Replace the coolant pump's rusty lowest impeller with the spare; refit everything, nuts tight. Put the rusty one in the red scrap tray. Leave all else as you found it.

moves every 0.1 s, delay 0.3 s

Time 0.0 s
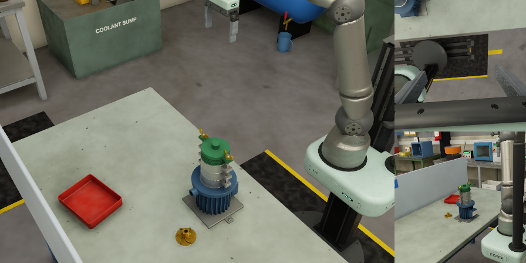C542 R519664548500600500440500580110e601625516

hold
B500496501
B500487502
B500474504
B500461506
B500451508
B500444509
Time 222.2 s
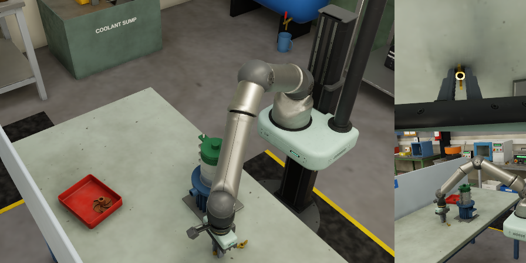C542 R518779422500600500448500585014e542667491

R500485500
R500476500
R500467500500499500500
R501457502
R501448505501499500500e507476519
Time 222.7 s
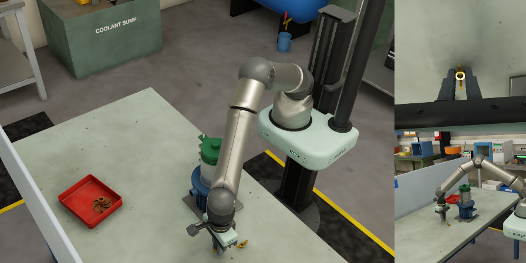C542 R518773422500600500448500585014e543663493

R501443509501499500500
R501441513500499500500
R504441518500498500500
R504443523
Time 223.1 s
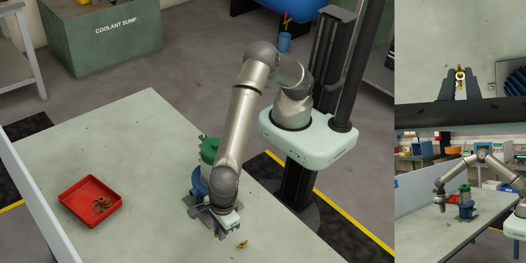C542 R518751424500600500446500584014e546653501

R504447527500498500500
R505451531
R505457533501498499500
R505464533501498499500
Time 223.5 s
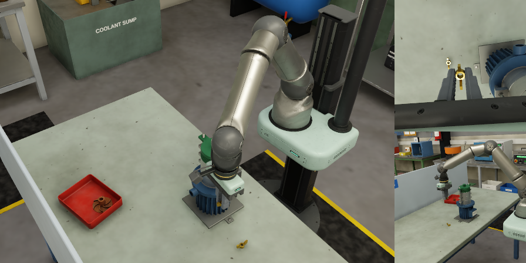C542 R520729432500600500444500583014e551643510

R505473532501498500500
R505480530500498500500
R504488525
R503494520501499500500
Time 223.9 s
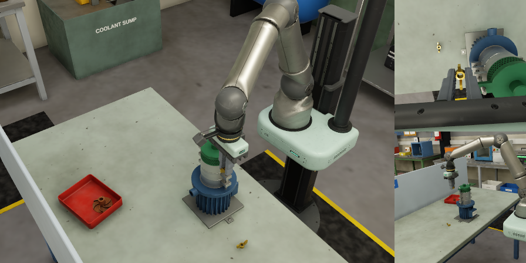C542 R522711446500600500442500581014e560632524

R502500513501498500500
R501504508
hold
hold
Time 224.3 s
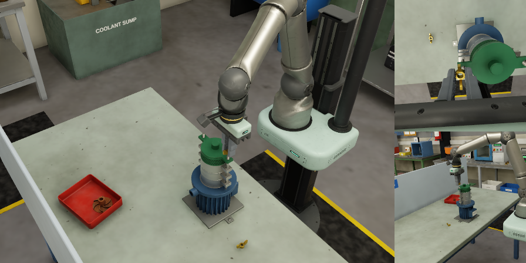C542 R524707457500600500439500580014e567627534

hold
R500501499
R500502499
R500503499
R500504500
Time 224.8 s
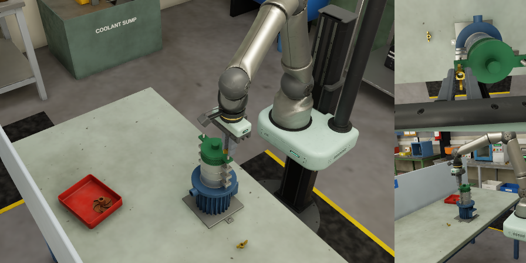C542 R524708458500600500439500579014e567627534

R500505500
R500505500
R500505500
R500506500
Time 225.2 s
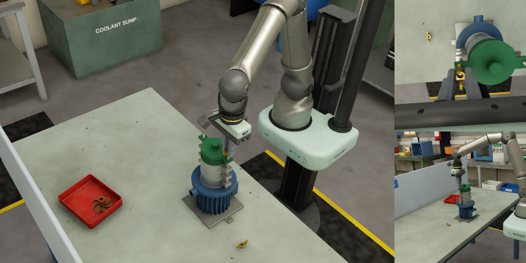C542 R524709458500600500439500579014e567627534

R500506500
R500506500
R500504500
hold
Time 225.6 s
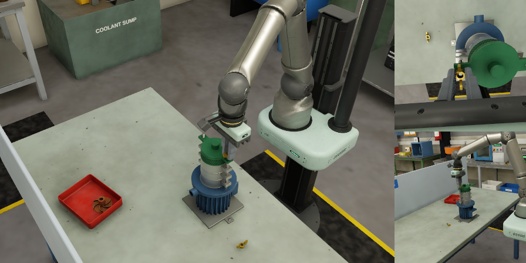C542 R524712458500600500439500579014e566627533

R500500500
R500500499
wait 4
R500500499500500500536
hold
hold
hold
